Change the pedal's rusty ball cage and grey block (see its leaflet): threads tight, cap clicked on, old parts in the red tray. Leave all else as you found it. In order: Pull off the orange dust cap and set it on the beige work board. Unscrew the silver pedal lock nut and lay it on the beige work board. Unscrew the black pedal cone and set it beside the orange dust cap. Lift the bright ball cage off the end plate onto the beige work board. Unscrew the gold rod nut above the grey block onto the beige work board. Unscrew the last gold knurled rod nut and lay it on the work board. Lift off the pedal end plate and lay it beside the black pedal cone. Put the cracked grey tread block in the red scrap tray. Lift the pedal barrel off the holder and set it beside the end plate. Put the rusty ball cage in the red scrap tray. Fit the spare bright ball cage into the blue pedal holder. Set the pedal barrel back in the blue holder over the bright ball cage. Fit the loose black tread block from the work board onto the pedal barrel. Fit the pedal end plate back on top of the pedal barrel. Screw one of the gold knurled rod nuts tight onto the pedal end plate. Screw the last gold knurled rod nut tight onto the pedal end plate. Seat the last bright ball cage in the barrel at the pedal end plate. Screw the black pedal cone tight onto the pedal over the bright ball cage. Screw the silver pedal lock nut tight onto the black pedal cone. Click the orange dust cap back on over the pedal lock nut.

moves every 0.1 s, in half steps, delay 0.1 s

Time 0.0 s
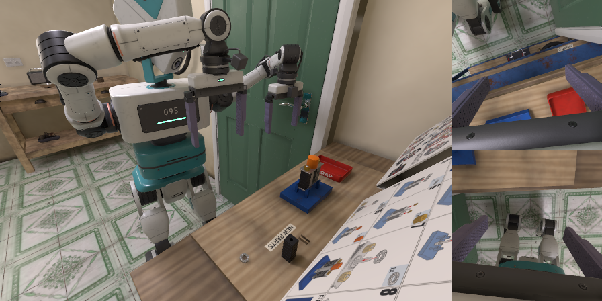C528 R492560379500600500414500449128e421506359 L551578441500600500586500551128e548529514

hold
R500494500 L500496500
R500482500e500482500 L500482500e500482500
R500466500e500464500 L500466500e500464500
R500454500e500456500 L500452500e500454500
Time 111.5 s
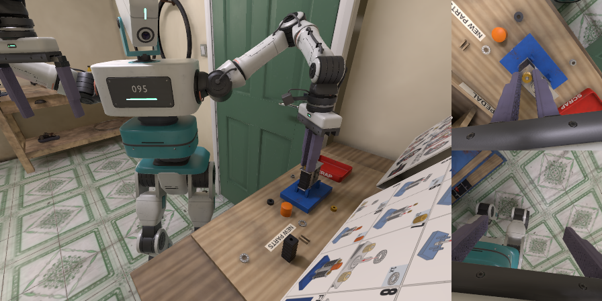C528 R387540375500600500400500504128e319495398 L557583377500600500507500600021e557496450

L500500500500610500500
L500500500500610500500
L500500500500610500500
L500500500501610498500
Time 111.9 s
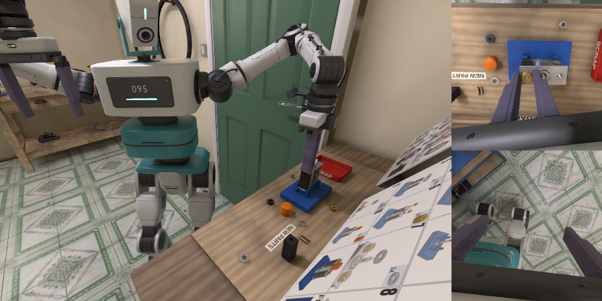C528 R387540375500600500400500504128e319495398 L557583377499600500579501562021e560503452

L500502500501610498500
L499502502500610500500
L500500500500610500500
L500500500500610500500
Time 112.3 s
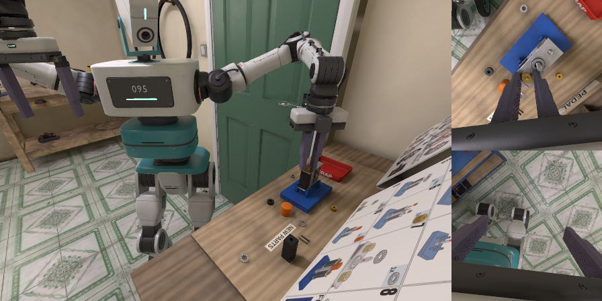C528 R387540375500600500400500504128e319495398 L557583378500600500599500484021e562508452

L500500500500610500500
L500500500500610500500
L500500500500612500500
L500500500500612500500
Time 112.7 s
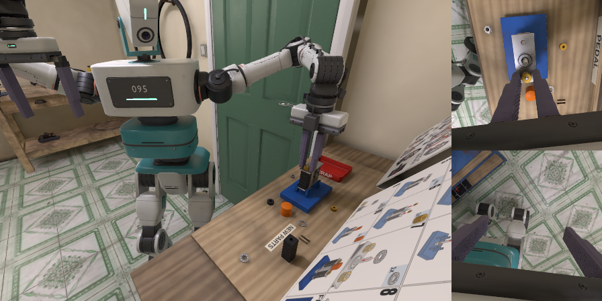C528 R387540375500600500400500504128e319495398 L556583377500600500554500416021e563512452

L500500500500610500500
L500500500499610502500
L500500500499610502500
L500500500500610500500
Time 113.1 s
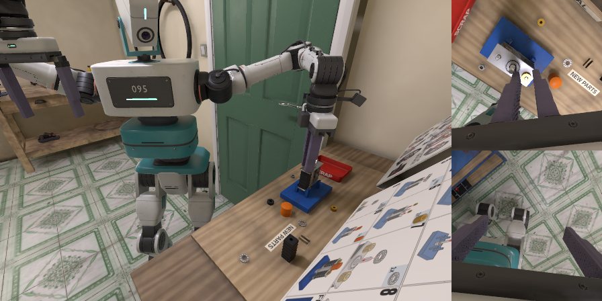C528 R387540375500600500400500504128e319495398 L557583377499600500474500403021e564514452

L500500500500610500500
L500500500500602500479
L500500500498562499500
L500500500500510500500
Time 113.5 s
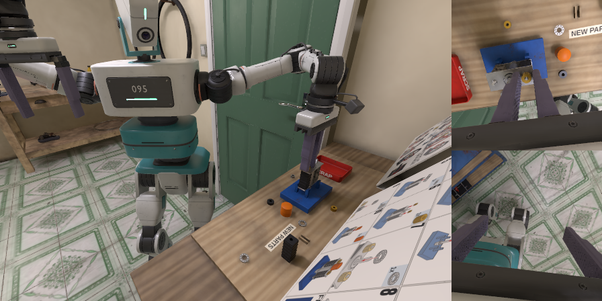C528 R387540375500600500400500504128e319495398 L556583377500600500414500448021e564516452

L500500500500454500500
L500500500500412500500
L500500500500392500500
L500500500500388500500
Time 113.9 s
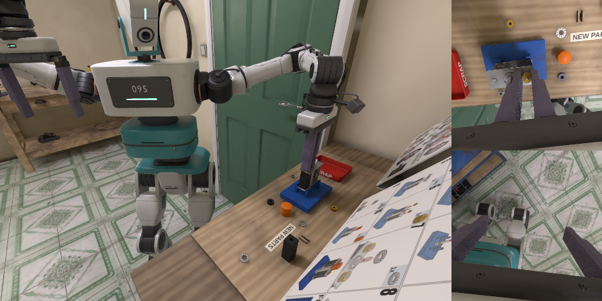C528 R387540375500600500400500504128e319495398 L557583377500600500443500418015e564514452

L500500500500390500500
L500500500500390500500
L500500500500390500500
L498500499500390500500
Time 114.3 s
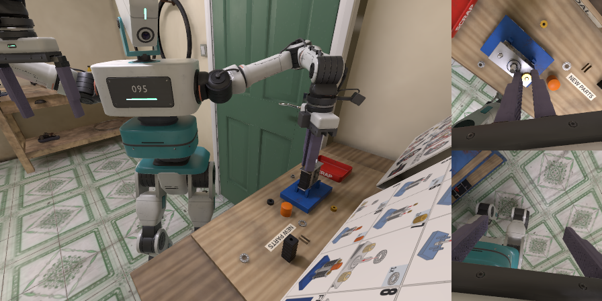C528 R387540375500600500400500504128e319495398 L557583378500600500523500403015e563511452

L498500499500388500500
L500500500500388500500
L500500500499390502500
L500500500499390502500
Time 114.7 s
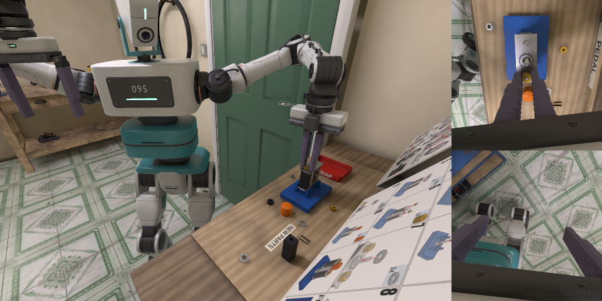C528 R387540375500600500400500504128e319495398 L557583377500600500587500451015e562507452

L500500500502390501500
L498500499502390501500
L498500499500390500500
L499500502500390500500
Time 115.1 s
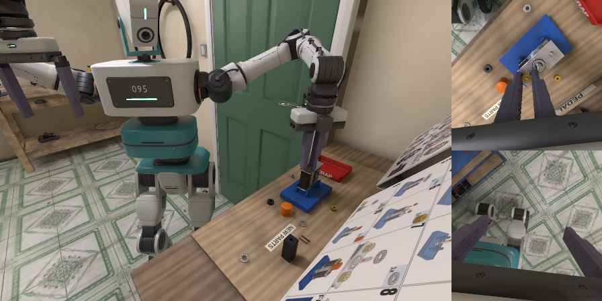C528 R387540375500600500400500504128e319495398 L557583377500600500595500532015e560502451

L500500500499388502500
L500500500499388502500
L500500500500390500500
L498502499500390500500
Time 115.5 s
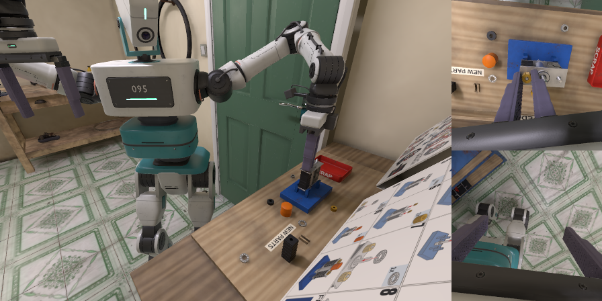C528 R387540375500600500400500504128e319495398 L557583378500600500540500592015e557496450

L500502500500390500500
L500500500500390500500
L500500500500390500500
L500500500500398500510
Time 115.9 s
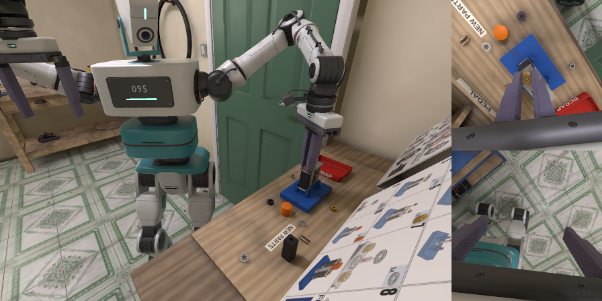C528 R387540375500600500400500504128e319495398 L556583377500600500459500591015e553489448

L500500500500438500505
L500502500500490500500
L500500500500548500500
L500500500500590500500
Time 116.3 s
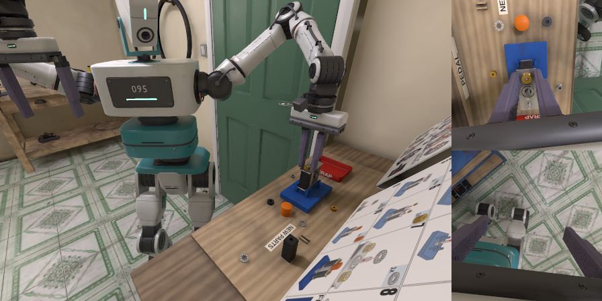C528 R387540375500600500400500504128e319495398 L556584377500600500434500575020e552488447

L502500501500606500500
L502500501500610500500
L500500500500610500500
L500500500500610500500
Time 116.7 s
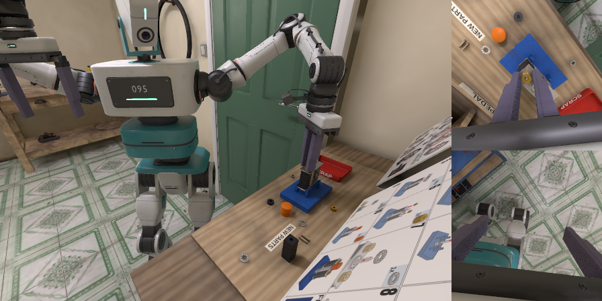C528 R387540375500600500400500504128e319495398 L556583378500600500507500600020e557497450

L500500500500610500500
L500500500500610500500
L500500500501610498500
L500502500501612498500
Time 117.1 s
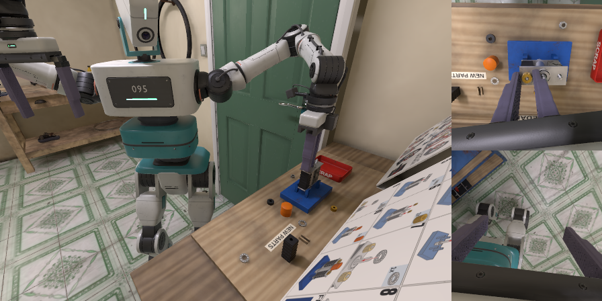C528 R387540375500600500400500504128e319495398 L556583377499600500578501562020e560503452

L500502500500612500500
L500500500500610500500
L500498500500610500500
L500500500500610500500
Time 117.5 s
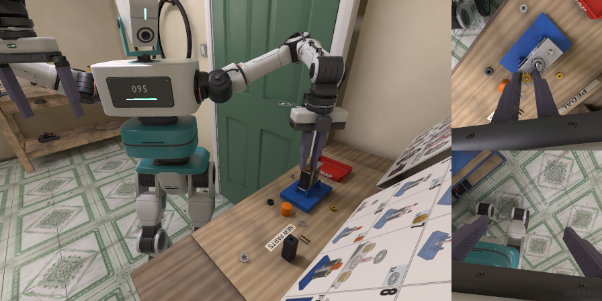C528 R387540375500600500400500504128e319495398 L556583377500600500599500483020e562508452

L500500500500610500500
L500500500500610500500
L500500500500610500500
L502500501500610500500
